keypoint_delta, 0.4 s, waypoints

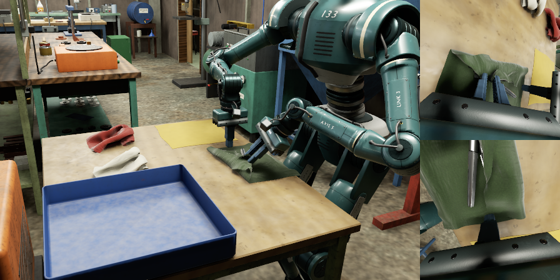R 74 494 1212, 0 100 0, -92 0 -40, 0. L 133 475 1059, -60 78 18, -33 -44 84, 14. Base. Camera 518, 1 37 93, 100 -2 0

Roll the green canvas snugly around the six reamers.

R501500500500500499500500499 L500500501496496508504506488 B500500500
